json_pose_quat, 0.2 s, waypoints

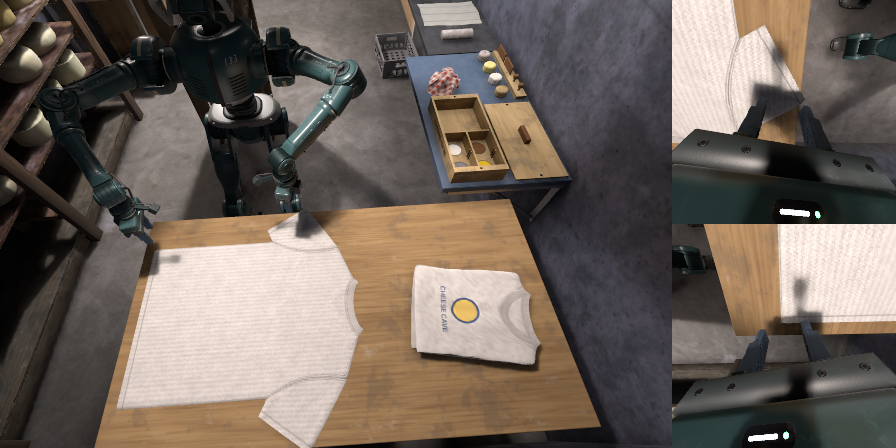R 549 -251 128, 0 0 -100, 98 20 0, 46. L 465 206 117, 0 0 -100, -98 21 0, 47. Base. Camera 1139 335 1060, -52 1 -85, 7 100 -3
{"right": {"position": [0.549, -0.251, 0.128], "rotation": [0.000, 0.634, 0.774, 0.002], "gripper": 0.046}, "left": {"position": [0.465, 0.206, 0.117], "rotation": [0.001, 0.627, -0.779, 0.001], "gripper": 0.047}, "base": [0.000, 0.000, 0.000]}

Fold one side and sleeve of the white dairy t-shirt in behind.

{"right": {"position": [0.573, -0.258, 0.088], "rotation": [0.002, 0.699, 0.716, 0.004]}, "left": {"position": [0.467, 0.215, 0.083], "rotation": [0.002, 0.689, -0.724, 0.000]}}
